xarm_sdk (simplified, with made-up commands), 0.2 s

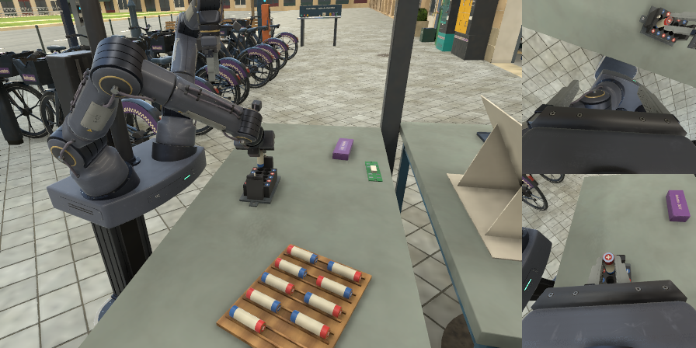R 415 149 122, -27 74 -62, 94 34 0, 19. L 200 241 323, 0 -1 -100, 48 -88 1, 110. Base. Camera 895 -699 529, -44 78 -45, 88 47 -4
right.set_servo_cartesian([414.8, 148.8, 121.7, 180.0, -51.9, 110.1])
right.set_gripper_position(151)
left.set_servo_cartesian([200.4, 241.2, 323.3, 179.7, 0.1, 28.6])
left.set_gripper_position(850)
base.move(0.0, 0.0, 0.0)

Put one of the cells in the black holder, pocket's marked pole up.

right.set_servo_cartesian([414.7, 149.8, 117.7, 180.0, -52.0, 110.1])
right.set_gripper_position(0)
left.set_servo_cartesian([200.2, 241.2, 323.4, 179.7, 0.1, 28.6])
